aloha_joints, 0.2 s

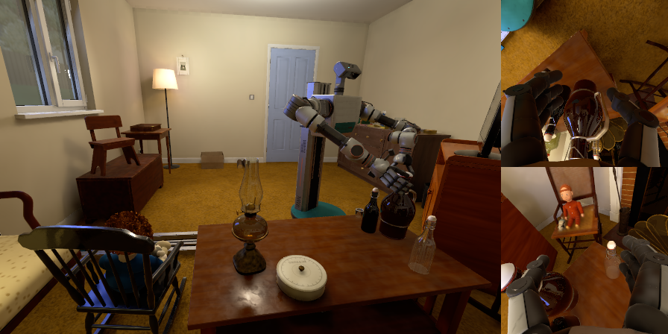R joints 102 73 -132 96 -107 -6 -60, 640 -393 351, 83 37 -42, 31 -93 -20, 109, tips 0 -64 146, 23 63 147, 0 63 147, -23 63 147. L joints 68 21 -90 110 66 -78 -69, 505 -13 249, 2 -20 -98, 93 36 -5, 67, tips 0 43 145, 23 -40 147, 0 -41 147, -23 -41 146. Torso joints 542. Base. Camera 915 -1457 652, -75 60 -28, 62 78 2
[1.180, 0.362, -1.579, 1.919, 1.154, -1.354, -1.209, 0.53, 0.000, 0.043, 0.145, 0.023, -0.040, 0.147, 0.000, -0.041, 0.147, -0.023, -0.041, 0.146, 1.779, 1.269, -2.304, 1.679, -1.873, -0.104, -1.050, 0.87, 0.000, -0.064, 0.146, 0.023, 0.063, 0.147, 0.000, 0.063, 0.147, -0.023, 0.063, 0.147, 0.542, 0.000, 0.000, 0.000]

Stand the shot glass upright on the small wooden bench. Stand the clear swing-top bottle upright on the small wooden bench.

[1.143, 0.281, -1.663, 1.889, 1.053, -1.293, -1.139, 0.54, 0.000, 0.044, 0.145, 0.023, -0.043, 0.147, 0.000, -0.043, 0.147, -0.023, -0.043, 0.146, 1.665, 1.239, -2.274, 1.587, -1.871, -0.177, -1.117, 0.87, 0.000, -0.065, 0.145, 0.023, 0.063, 0.147, 0.000, 0.063, 0.147, -0.023, 0.063, 0.147, 0.543, 0.000, 0.000, 0.000]
